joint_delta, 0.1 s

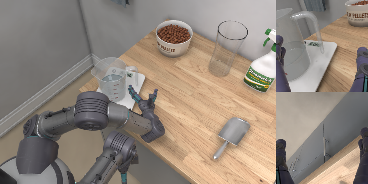R joints 149 -7 56 86 -23 -72 -30, 271 48 122, 0 0 -100, 0 100 0, 83, tips 0 -50 96, 8 49 97, -8 49 97. L joints 136 -9 -3 98 106 84 32, 349 330 129, -8 99 -9, 95 4 -31, 83, tips 0 50 97, 8 -49 97, -8 -49 97. Torso joints 275. Camera 307 -196 838, 2 59 -81, 100 -7 -2

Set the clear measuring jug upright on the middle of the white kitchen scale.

done
